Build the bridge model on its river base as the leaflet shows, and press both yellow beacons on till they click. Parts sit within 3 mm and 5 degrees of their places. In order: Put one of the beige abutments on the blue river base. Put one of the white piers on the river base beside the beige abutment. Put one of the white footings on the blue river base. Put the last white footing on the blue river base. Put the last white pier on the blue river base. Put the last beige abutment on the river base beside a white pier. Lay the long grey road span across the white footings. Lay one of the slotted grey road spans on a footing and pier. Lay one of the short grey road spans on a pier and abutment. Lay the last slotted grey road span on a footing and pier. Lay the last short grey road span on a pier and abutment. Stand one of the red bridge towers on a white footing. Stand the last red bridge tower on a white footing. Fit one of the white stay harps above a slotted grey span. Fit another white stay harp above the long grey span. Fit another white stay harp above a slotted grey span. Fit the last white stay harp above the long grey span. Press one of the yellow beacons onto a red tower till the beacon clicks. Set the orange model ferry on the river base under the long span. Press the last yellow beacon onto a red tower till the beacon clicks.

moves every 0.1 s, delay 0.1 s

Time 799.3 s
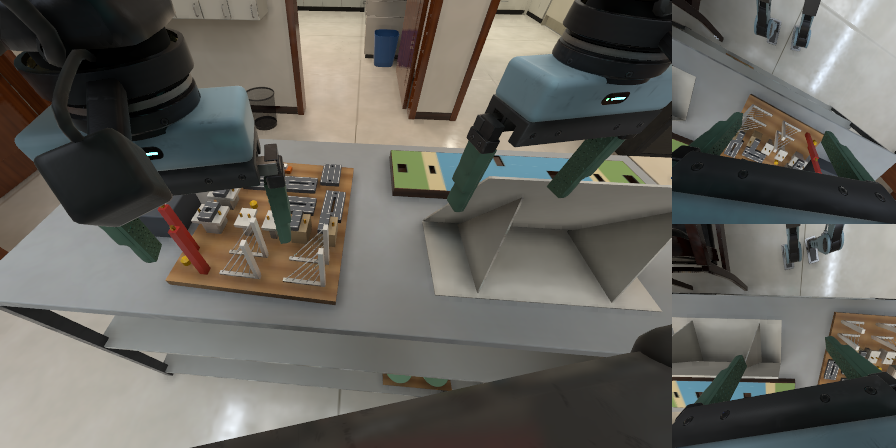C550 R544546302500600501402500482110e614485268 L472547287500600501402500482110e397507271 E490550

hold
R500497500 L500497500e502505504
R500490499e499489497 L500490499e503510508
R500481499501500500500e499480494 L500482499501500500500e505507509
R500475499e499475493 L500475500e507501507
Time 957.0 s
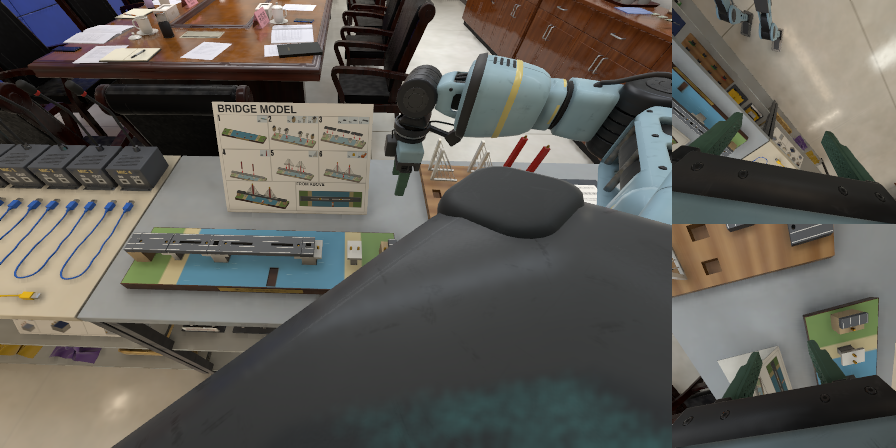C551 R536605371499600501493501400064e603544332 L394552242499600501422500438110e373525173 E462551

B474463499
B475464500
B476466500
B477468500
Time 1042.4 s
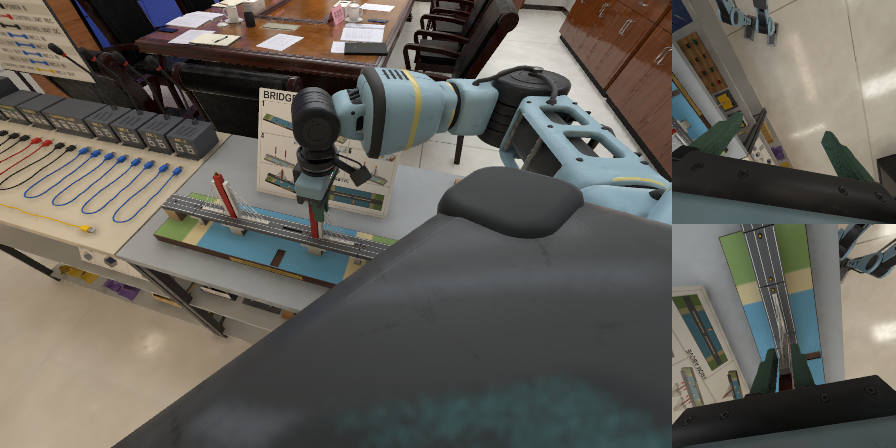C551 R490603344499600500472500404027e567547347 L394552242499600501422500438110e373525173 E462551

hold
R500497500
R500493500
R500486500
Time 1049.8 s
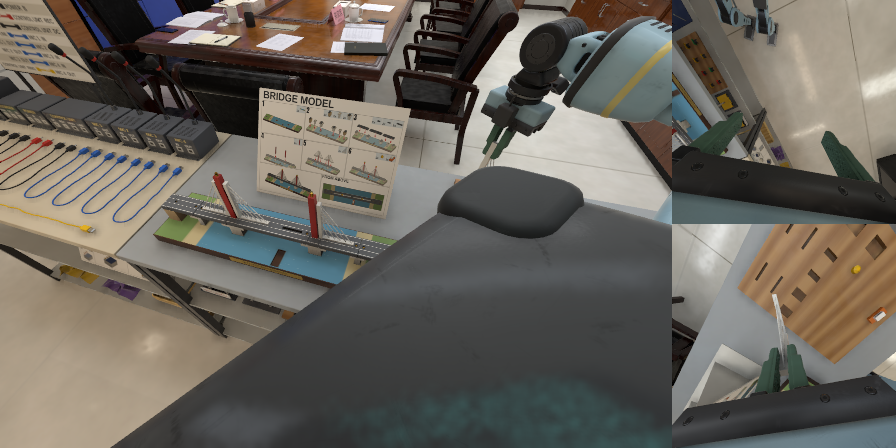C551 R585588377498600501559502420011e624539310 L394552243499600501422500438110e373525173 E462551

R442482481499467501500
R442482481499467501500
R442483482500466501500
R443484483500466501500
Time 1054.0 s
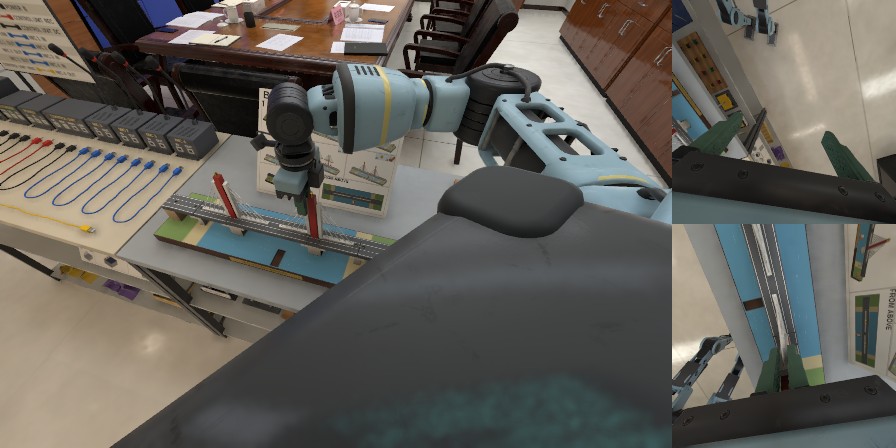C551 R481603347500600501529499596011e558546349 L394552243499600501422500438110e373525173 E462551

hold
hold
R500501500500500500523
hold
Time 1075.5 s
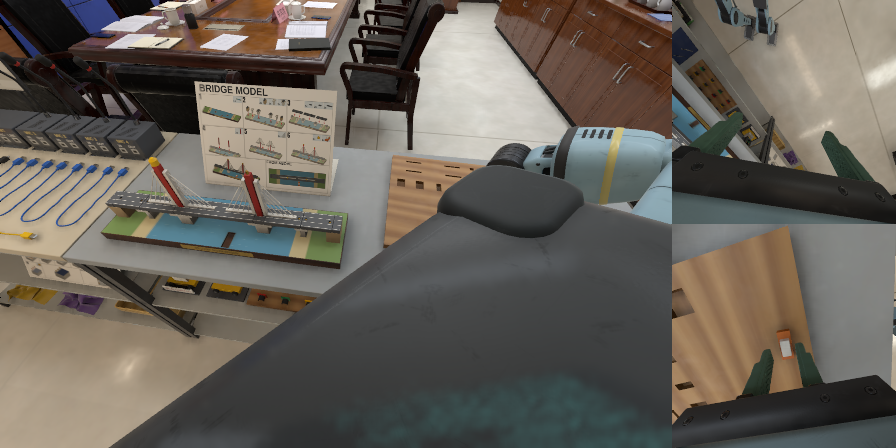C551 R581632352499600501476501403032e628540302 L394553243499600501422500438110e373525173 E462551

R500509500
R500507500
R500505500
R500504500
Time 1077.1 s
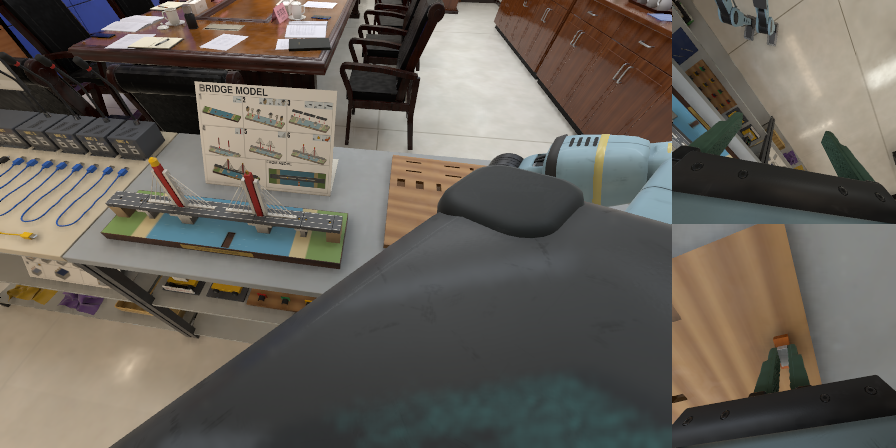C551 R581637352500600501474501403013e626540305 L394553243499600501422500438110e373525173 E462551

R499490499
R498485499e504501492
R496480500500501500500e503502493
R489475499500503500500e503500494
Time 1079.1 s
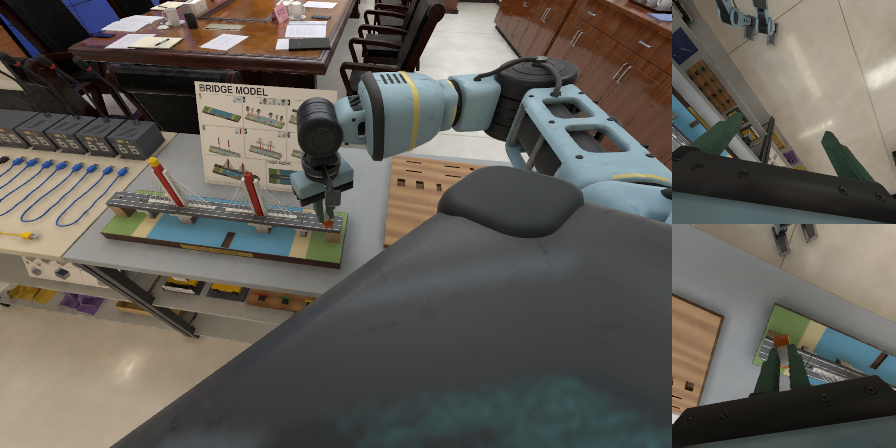C551 R488607346500600500410501457013e564543348 L394553243499600501422500438110e373525173 E462551

R437494503501517501500e439498498
R437495504500517501500e439500493
R437498505500517501500e439502488
R438501505501517501500e439503482
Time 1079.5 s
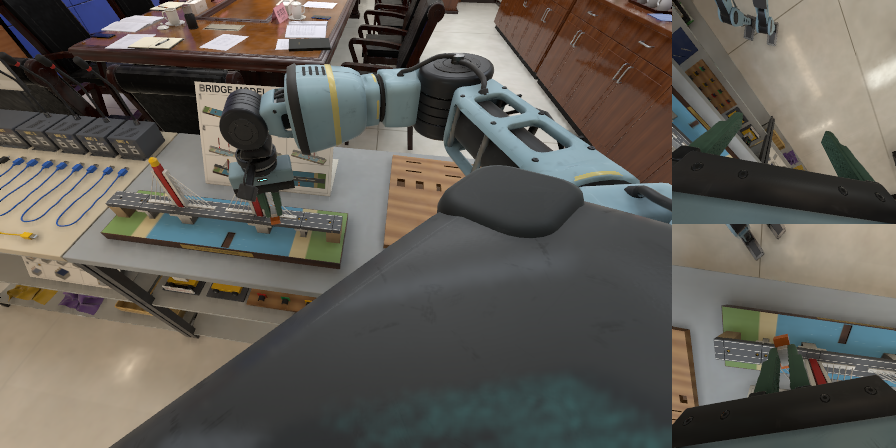C551 R460604347501600500402500482013e536543347 L394553243499600501422500438110e373525173 E462551

R441506505501516501500e440506477
R449516505501513501500e447511474
R459526505501511501500e454516473
R468532506501509501500
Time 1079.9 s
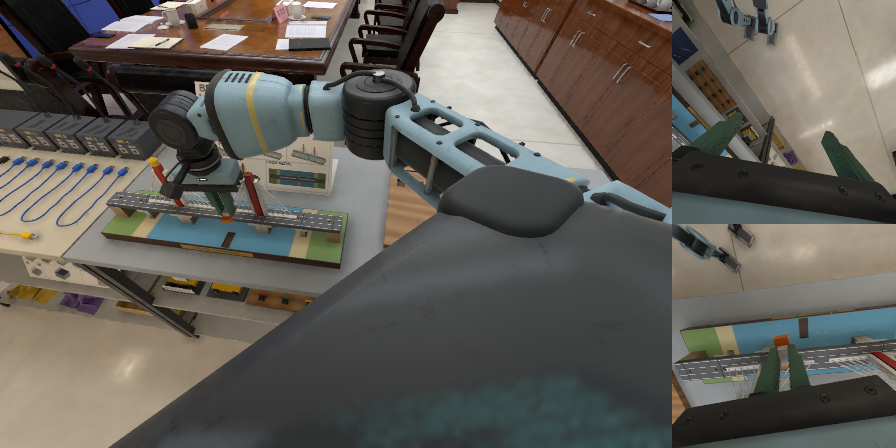C551 R435608348500600499400500506013e510546337 L394553243499600501422500438110e373525173 E462551

R481538504501505501500
R492539503
R498533503
R500524501500500500500
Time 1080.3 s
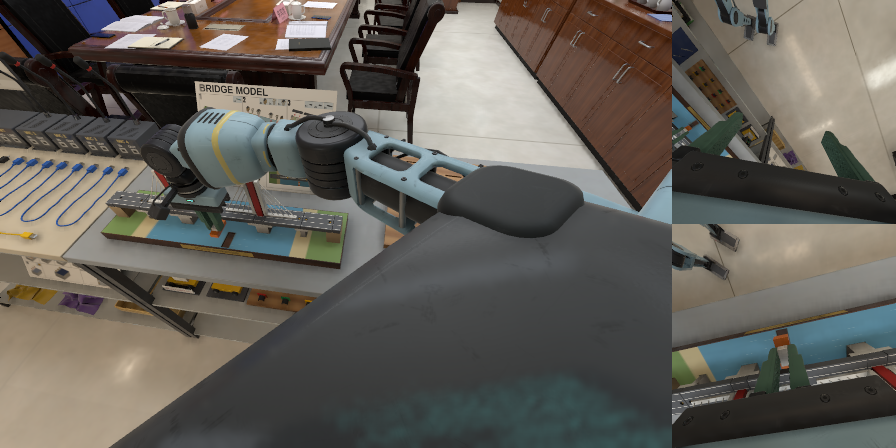C551 R425623349500600500401500515013e498555327 L394553243499600501422500438110e373525173 E462551

R501517501
R500511500
hold
hold
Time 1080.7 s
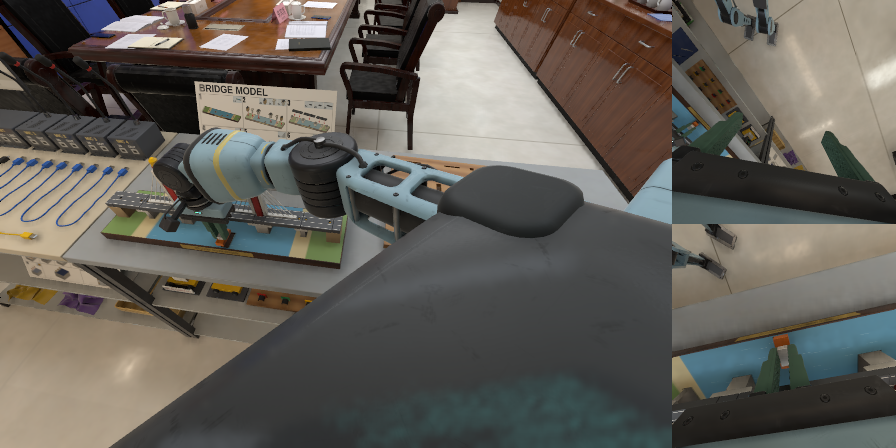C551 R425631349500600500401500515013e495559323 L394553243499600501422500438110e373525173 E462551

hold
R501501501
R502502502
R502503503
R502502503500500501500
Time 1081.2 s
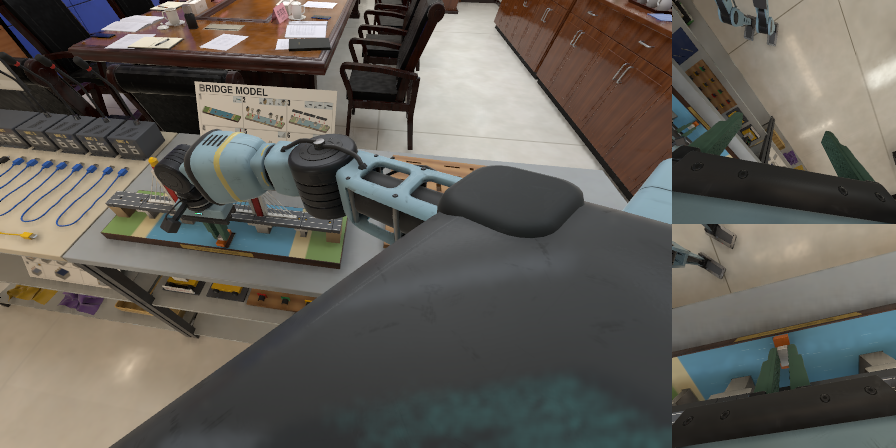C551 R425632350500600500401500515013e496560323 L394553243499600501422500438110e373525173 E462551

R502502502
R503502502
R502503501499500500500
R500503501
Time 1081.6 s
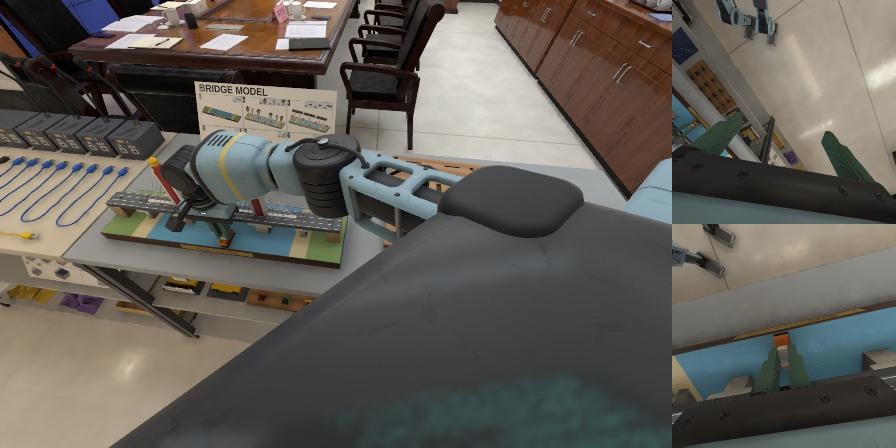C551 R426633351499600500401499515013e497560324 L394553243499600501422500438110e373525173 E462551

R499504500
R500504500
R500504500
R500503500
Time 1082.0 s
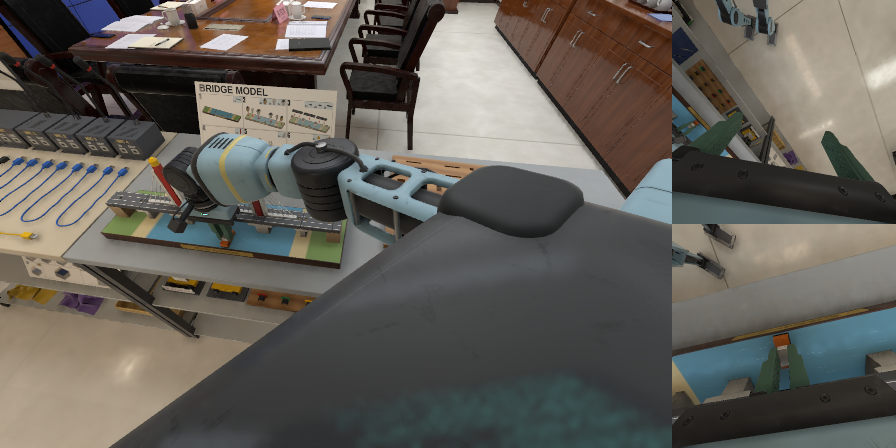C551 R426635351499600499401499515013e496561323 L394553243499600501422500438110e373525173 E462551

R500503500
hold
hold
R500501500500500500521
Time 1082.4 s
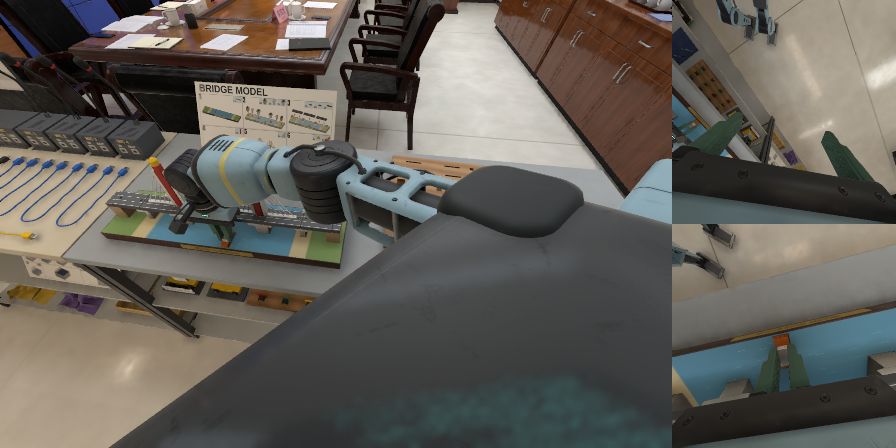C551 R426636351499600499401499515013e496562323 L394553243499600501422500438110e373525173 E462551

hold
hold
hold
R500498500
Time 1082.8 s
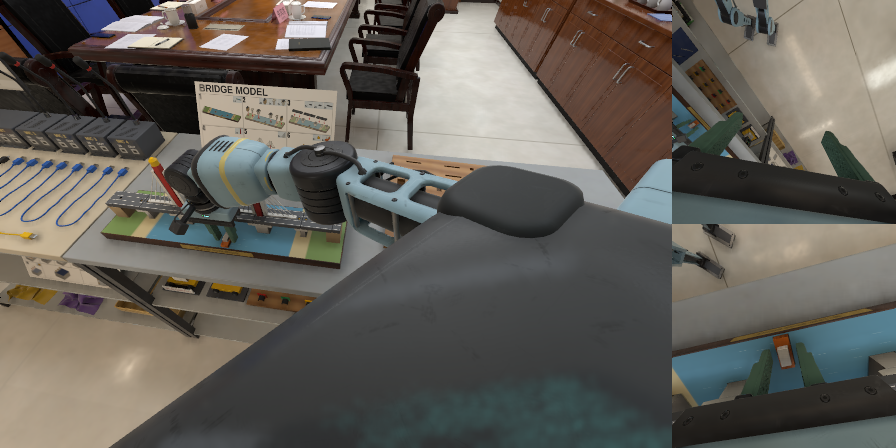C551 R426636351499600499401499515034e496562323 L394553243499600501422500438110e373525173 E462551

R500494500
R500488500
R501482501
R501474500e507483512
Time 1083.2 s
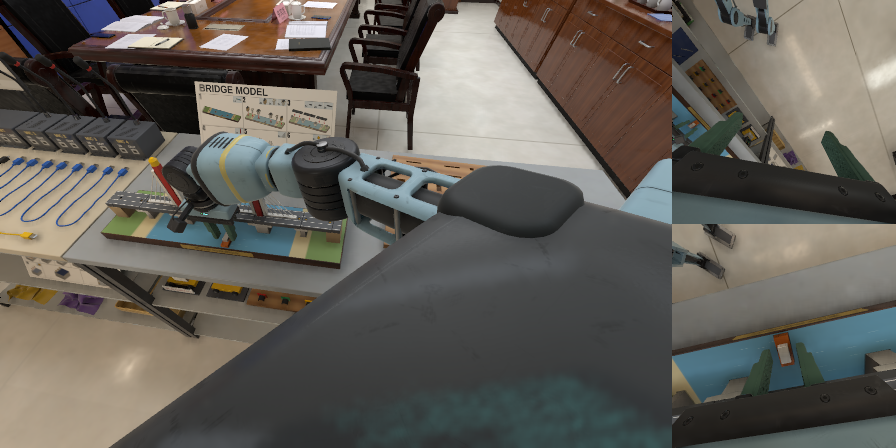C551 R426633351499600499401499515034e497561324 L394553243499600501422500438110e373525173 E462551

R501463500e508477513
R506454501500499500500e514474517
R517449502500496500500e526471524
R530451502500493500500
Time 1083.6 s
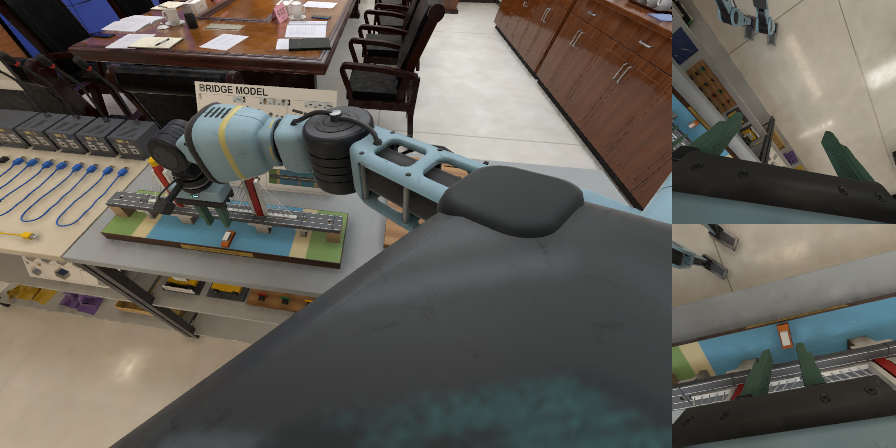C551 R428617351499600499401499514034e502551330 L394553243499600501422500438110e373525173 E462551

R544458504499490500500
R554467506499487499500
R558473507499486499500
R559478507499486500500e559487517
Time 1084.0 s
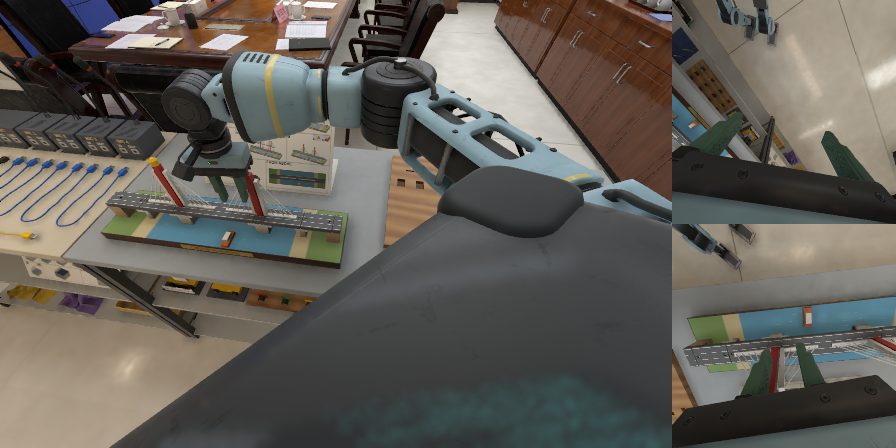C551 R445598353498600500400498500034e522541343 L394553243499600501422500438110e373525173 E462551

R561487509500485500500e561491512
R563495510500485499500e560497506
R563500512499485499500e560501501
R563505513499485499500e559503497
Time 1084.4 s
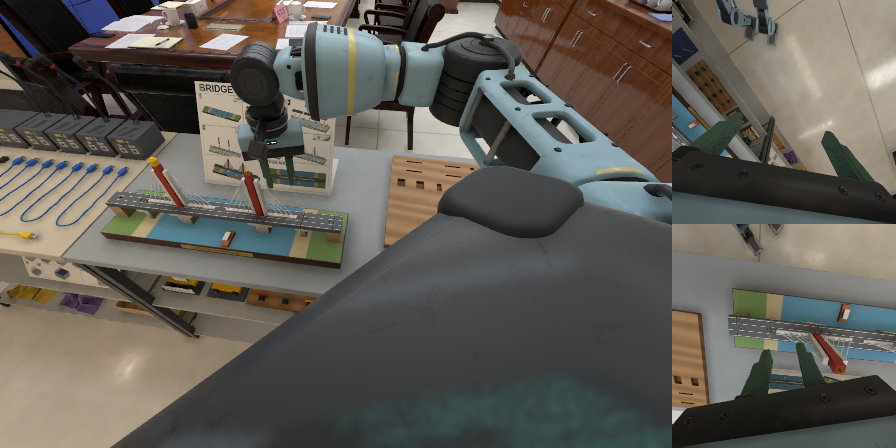C551 R472592357498600500403498478034e549537349 L394553243499600501422500438110e373525173 E462551

R563509514499485499500e557505493
R562508515500485500500e554504489
R561508516500485500500
R560509517500486499500
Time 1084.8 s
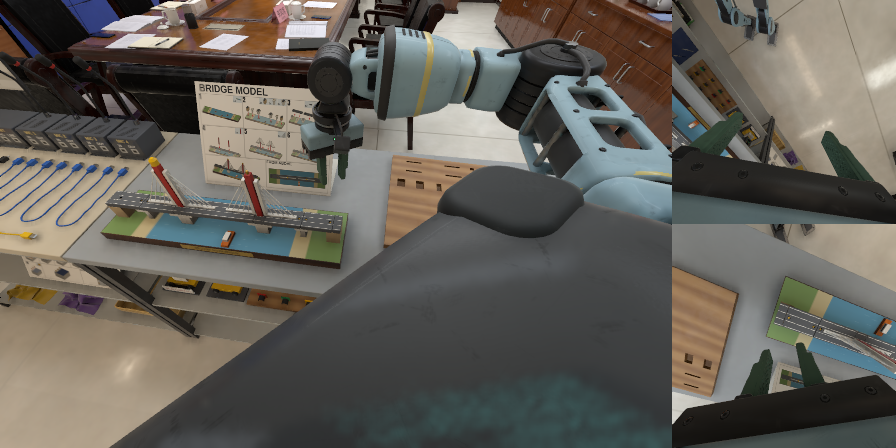C551 R503595364498600500412499453034e581539344 L394553243499600501422500438110e373525173 E462551

R559508518500486499500
R560509519500486500500
R560509520500486500500
R559509521500486499500
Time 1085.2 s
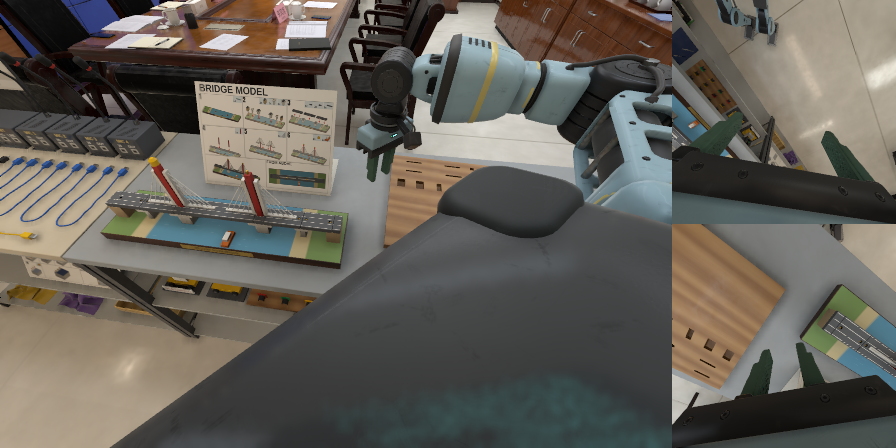C551 R526598371499600500422499437034e596541337 L394553243499600501422500438110e373525173 E462551

R558509522500486499500
R558508523500487500500
R559508524500487500500
R558509524501486500500
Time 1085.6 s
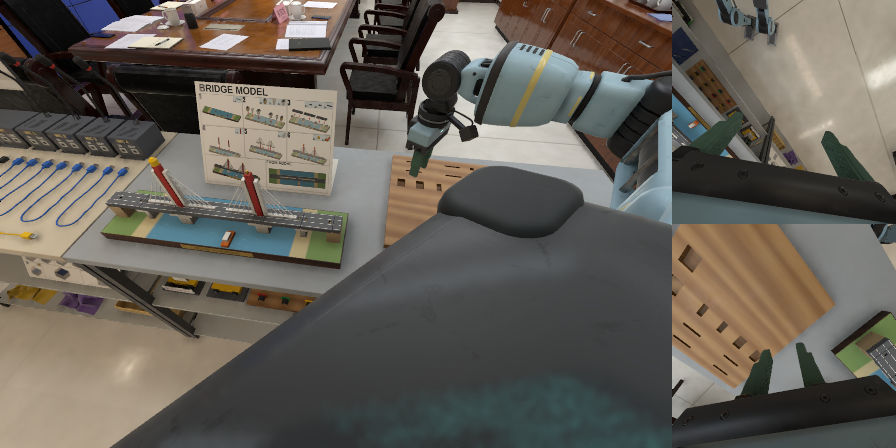C551 R552602381499600500437499423034e608542328 L394553243499600501422500438110e373525173 E462551

R557509525501486500500
R555508525500487499500
R549506523501489499500
R541505520501491500500
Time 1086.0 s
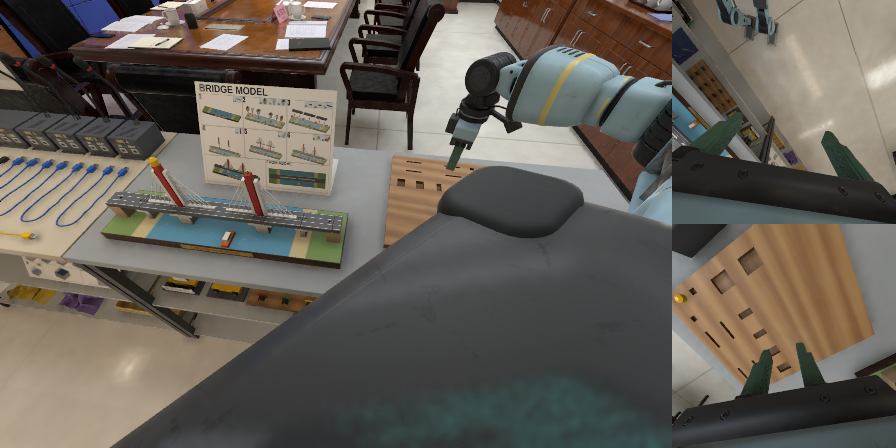C551 R578606392499600500454500411034e612542324 L394553243499600501422500438110e373525173 E462551

R530504515501493500500
R521503511501494499500
R514502508500496499500
R509501505500498500500
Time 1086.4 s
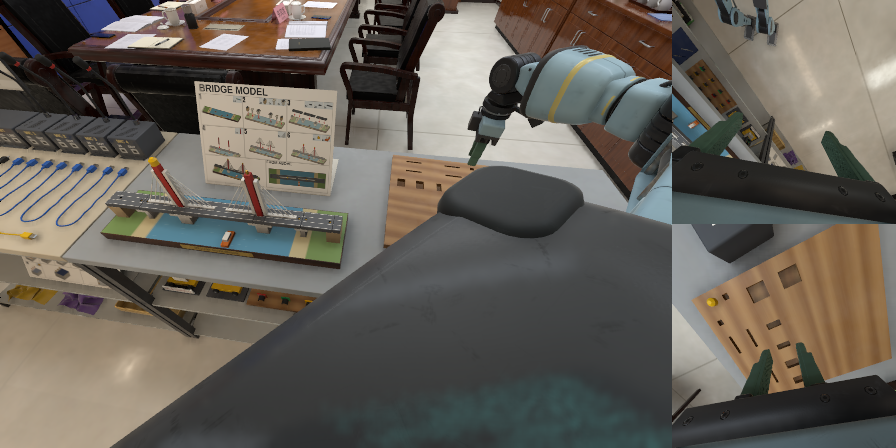C551 R592608399499600501464501407034e612542325 L394553243499600501422500438110e373525173 E462551

hold
hold
R500500500
hold
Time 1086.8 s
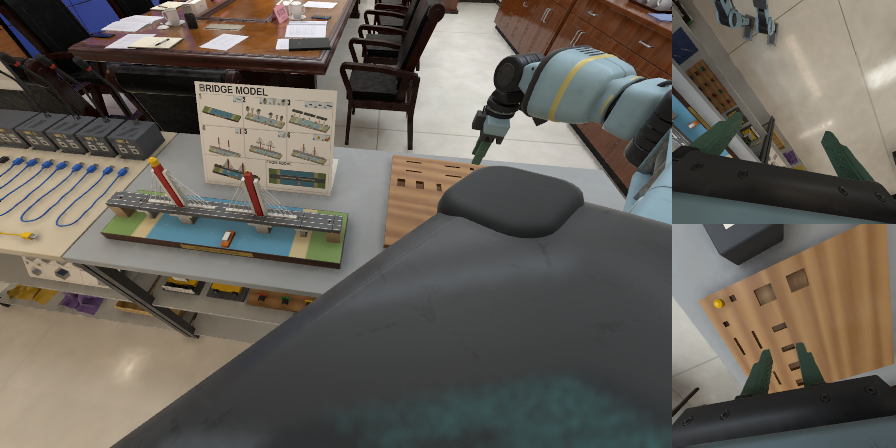C551 R595608400499600501466501406034e611542325 L394553243499600501422500438110e373525173 E462551

B501499500
B503494500
B505485500
B507478499
B509473499
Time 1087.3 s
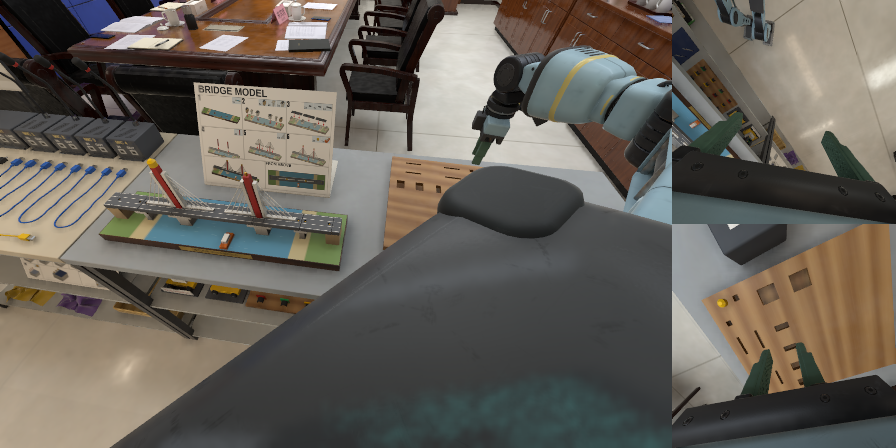C551 R595607401500600501466501406034e612543326 L394553243500600501422500438110e374525174 E462551

B510470499
B510471500
B509476500
B507482499
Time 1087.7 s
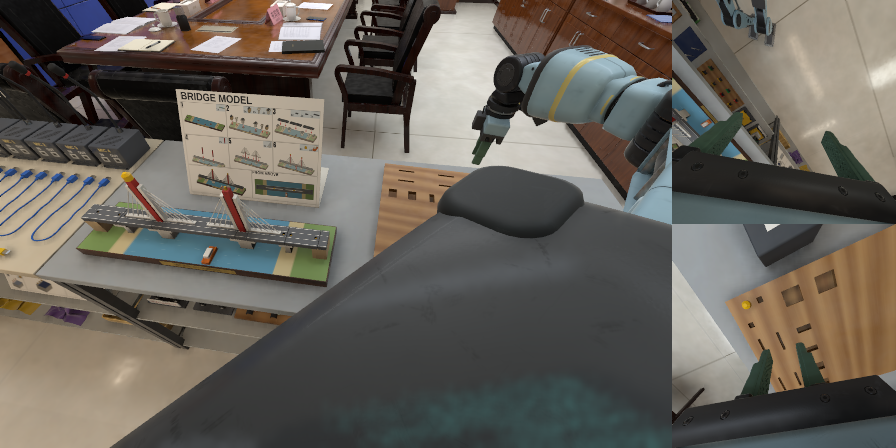C551 R595608400499600501466501406034e611542325 L394553243499600501422500438110e373525173 E462551

B504490499
hold
hold
R500496499 B500500500
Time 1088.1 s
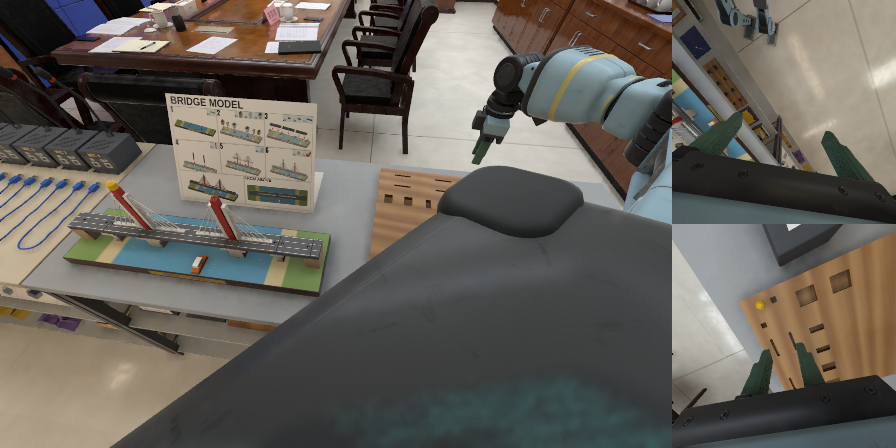C551 R595608400499600501466501406034e611542325 L394552242499600500422500438110e373525173 E462551

R501495500
R504496502500499500500
R505498502
R510505502500498500500
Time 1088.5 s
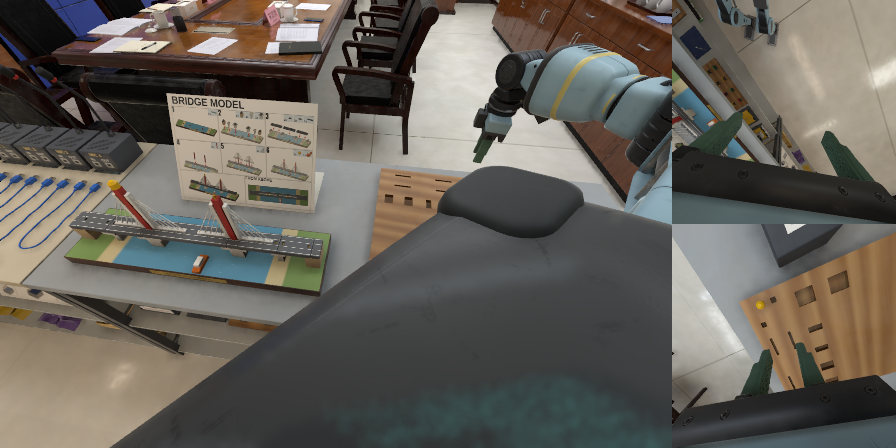C551 R595607400499600501467501406034e611542325 L394553243499600501422500438110e373525173 E462551

R515516504500496500500
R522528506500494500500
R526536507500493500500
R524534506500494500500
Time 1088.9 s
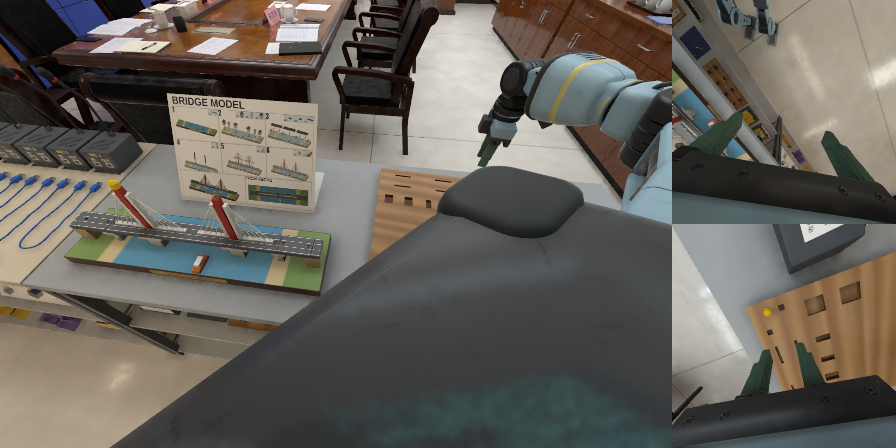C551 R602613402499600501472501404034e610544327 L394553243499600501422500438110e373525173 E462551

R520529505501495500500
R514522504501496500500
R510517502
R506513501500499499500
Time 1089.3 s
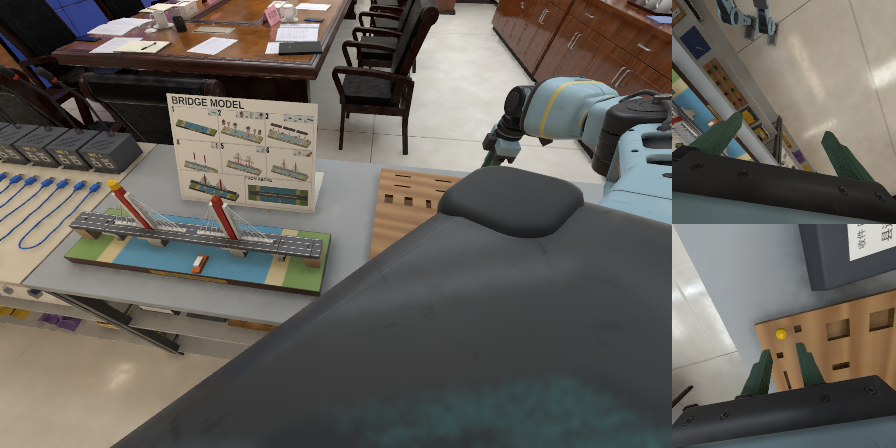C551 R611626405499600501480501402034e604549331 L394553243499600501422500438110e373525173 E462551

R504509501
R501505501
hold
R500500500
